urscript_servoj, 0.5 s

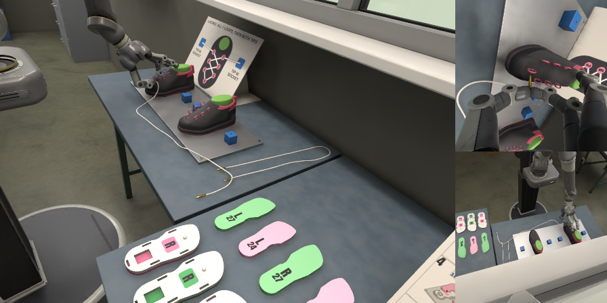R joints 21 31 38 139 -136 42 108, 555 54 84, 58 -12 -80, 81 18 56, 0, tips 0 -13 158, 30 95 176, 0 7 160, -30 95 176. Torso joints 754. Base. Camera 50 -923 532, 56 59 -58, 76 -64 9
servoj([0.3661, 0.5397, 0.6643, 2.4286, -2.3660, 0.7409, 1.8875])
rq_move(255)
set_thumb([0.000, -0.013, 0.158])
set_index([0.030, 0.095, 0.176])
set_middle([0.000, 0.007, 0.160])
set_ring([-0.030, 0.095, 0.176])
set_torso([0.754])
set_base([0.000, 0.000, 0.0000])

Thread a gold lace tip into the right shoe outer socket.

servoj([0.4187, 0.5844, 0.7102, 2.4576, -2.5502, 0.7970, 2.0386])
set_thumb([0.000, -0.009, 0.156])
set_index([0.030, 0.097, 0.175])
set_middle([0.000, 0.002, 0.157])
set_ring([-0.030, 0.097, 0.175])
set_base([0.000, 0.000, -0.0003])
